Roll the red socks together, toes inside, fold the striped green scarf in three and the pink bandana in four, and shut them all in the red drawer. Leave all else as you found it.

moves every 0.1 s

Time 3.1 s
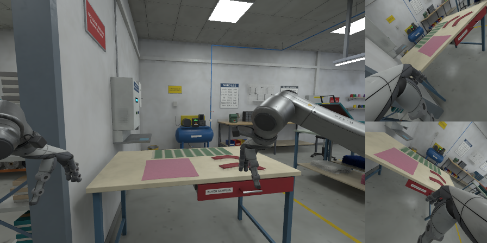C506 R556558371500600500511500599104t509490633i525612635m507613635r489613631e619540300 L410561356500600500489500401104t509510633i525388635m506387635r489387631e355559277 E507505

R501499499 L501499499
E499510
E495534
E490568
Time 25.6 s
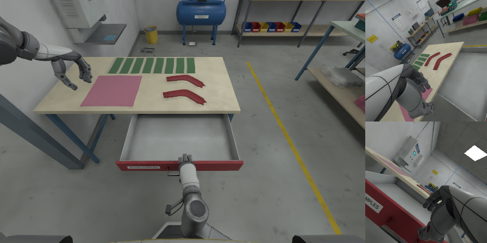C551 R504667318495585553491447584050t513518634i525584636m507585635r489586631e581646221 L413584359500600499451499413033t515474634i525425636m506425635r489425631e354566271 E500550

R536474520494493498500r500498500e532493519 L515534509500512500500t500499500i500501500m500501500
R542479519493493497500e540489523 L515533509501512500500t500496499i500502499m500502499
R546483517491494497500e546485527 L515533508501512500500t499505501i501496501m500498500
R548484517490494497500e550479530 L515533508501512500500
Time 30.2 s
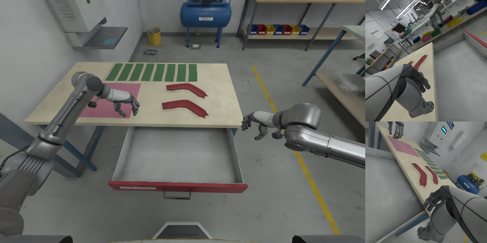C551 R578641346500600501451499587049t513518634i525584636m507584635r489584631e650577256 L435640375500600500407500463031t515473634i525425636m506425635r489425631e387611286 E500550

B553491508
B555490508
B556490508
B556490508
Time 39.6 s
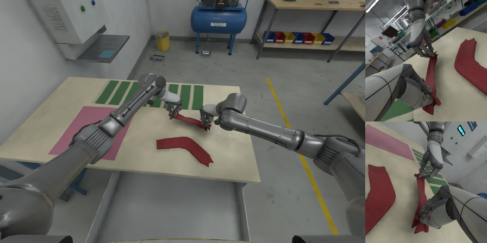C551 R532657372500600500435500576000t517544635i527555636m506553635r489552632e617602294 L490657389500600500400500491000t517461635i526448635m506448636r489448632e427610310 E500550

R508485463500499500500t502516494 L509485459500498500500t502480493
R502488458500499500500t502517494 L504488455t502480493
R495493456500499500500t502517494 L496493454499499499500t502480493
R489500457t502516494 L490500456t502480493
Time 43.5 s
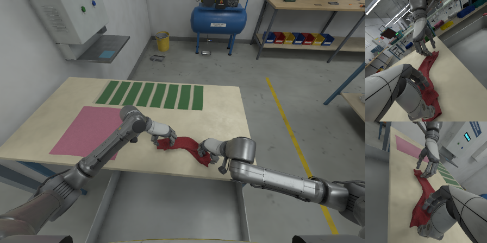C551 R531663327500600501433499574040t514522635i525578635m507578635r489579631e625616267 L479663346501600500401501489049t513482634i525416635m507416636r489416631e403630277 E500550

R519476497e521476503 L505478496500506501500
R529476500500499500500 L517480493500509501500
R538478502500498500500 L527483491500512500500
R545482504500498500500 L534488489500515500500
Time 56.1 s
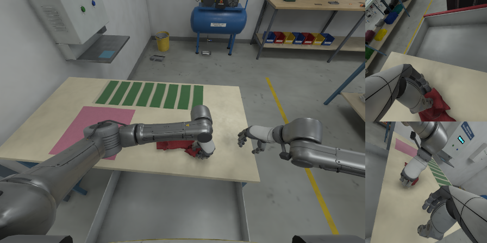C551 R572647330499600500429499570040t514522635i525579635m507578635r489579631e652571255 L518667336469591528432458561013t516465634i525435636m506435636r489435632e436606314 E500550

L498501500499500499500t501496500i500505500m500506500r500506500
L497501501t501495500i500506500m500506500r500506500
Lt501495500i500506500m500506500r500506500
L497500501t501495500i500506500m500506500r500506500
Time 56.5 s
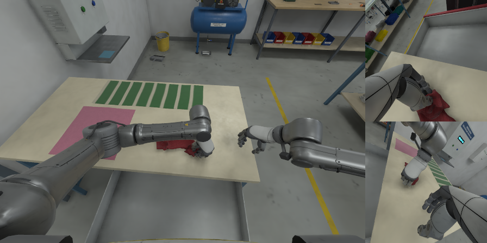C551 R572647330499600500429499570040t514522635i525579635m507578635r489579631e652571255 L517668337470591527432459561004t516462635i525441636m507441636r489443632e435607314 E500550

L497501501500500499500t501493500i500507499m500507499r500506500
L497501501499500499500t501492499i500507498m500507498
L497498501498500498500t501490497i499506498m500505497
L496495502497500496500t502484495i498509497m499507497
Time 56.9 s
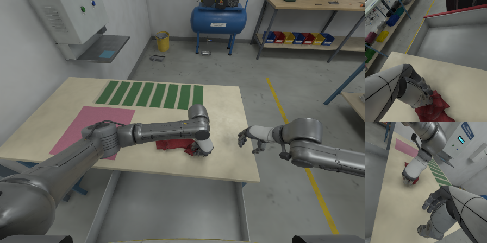C551 R572647330499600500429499570040t514522635i525579635m507578635r489579631e652571255 L517668337471592526432461562001t516462636i526446636m507444637r489448632e434607314 E500550

L494491503494500492500t503478493i497511496m499509496
L493486504491500490500t503479493
L491483506489498487500t503479493
L491482507487496484500t503478493
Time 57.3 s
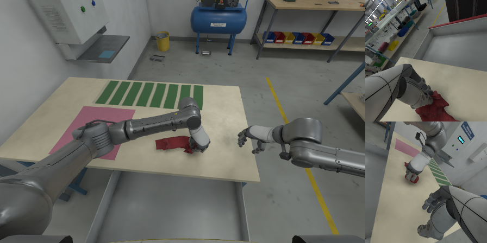C551 R572647330499600500429499570040t514522635i525579635m507578635r489579631e652571255 L515663339485598514426480565000t516461636i527447635m507444637r489449632e427606313 E500550

L488484509487493482500t503479493
L486488509487490482500t503479493
L485492510487488481500t503479493
L483496510488486480500t503479493
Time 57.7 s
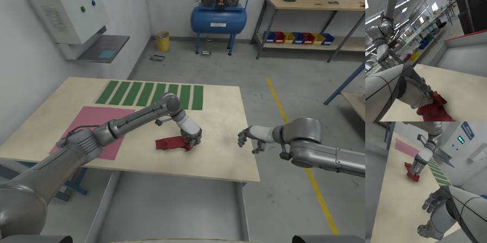C551 R572647330499600500429499570040t514522635i525579635m507578635r489579631e652571255 L511657343513599494417514554000t517461636i527447635m507444637r489449632e417610308 E500550

L481501508489486481500t503479493
L479505506490486481500t503479493
L478509504492487481500t503479493
L477513503493487482500t503479493
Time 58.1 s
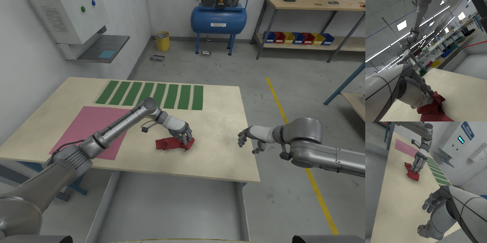C551 R573647330499600500429499570040t514522635i525579635m507578635r489579631e652571255 L504659346543589485417546532000t517460636i527447635m507444637r489449632e409619296 E500550

L480512502494489484500t502479493i496510496
L485510501495491487500t502479493
L491506501497495492500t502480493
Lt502480493
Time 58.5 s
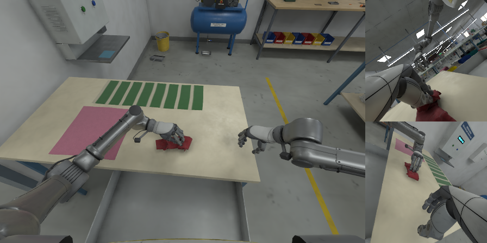C551 R573647330499600500429499570040t514522635i525579635m507578635r489579631e652571255 L498663347561578486424562517000t517460636i527446636m507444637r489449632e407625287 E500550

Lt502480493
Lt502480493
Lt502480493
Lt501486495i497505498m499503497r500495500
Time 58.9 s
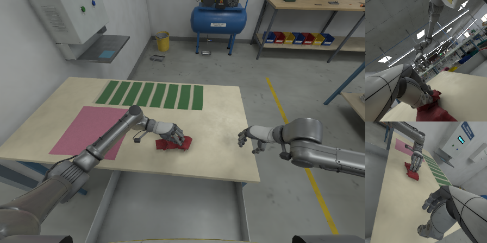C551 R573647330499600500429499570040t514522635i525579635m507578635r489579631e652571255 L498663347562577486424563517000t517460636i527446636m507444637r489449632e407625287 E500550

Lt499502498i500490501m500488500r499481502
Lt497516499i500476501m499482499r500471502
Lt497520499i501477499m500480498r500480500
Lt497517500i499482499m500485499r500492498
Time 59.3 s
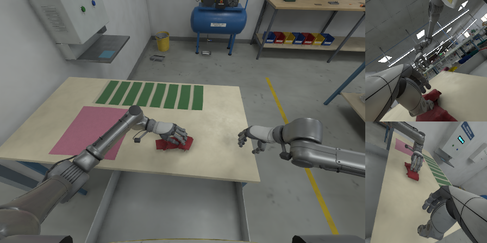C551 R573647330499600500429499570040t514522635i525579635m507578635r489579631e652571255 L498663347562578486424563517034t514474634i526424636m507425635r489423633e407625287 E500550

Lt499507500i498494499r500497498
Lm500497500r500497499
hold
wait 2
L498499499
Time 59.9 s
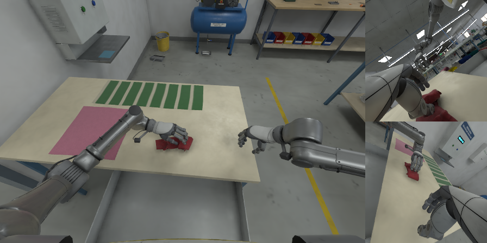C551 R573647330499600500429499570040t514522635i525579635m507578635r489579631e652571255 L498663347562578486424563517042t514479634i524420636m507420635r489420631e407625287 E500550

hold
L497498499
L496498499
L494497500500500501500
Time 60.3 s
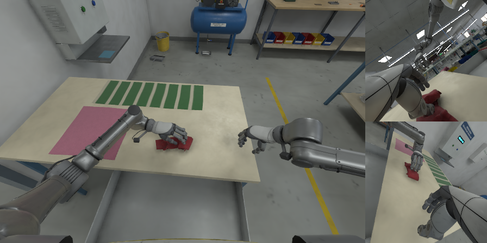C551 R573647330499600500429499570040t514522635i525579635m507578635r489579631e652571255 L497662347561578486424563517042t514479634i524420636m507420635r489420631e406625287 E500550

L491496501501500503500
L490492501502500505500
L490489501502500508500
L494485500503500512500
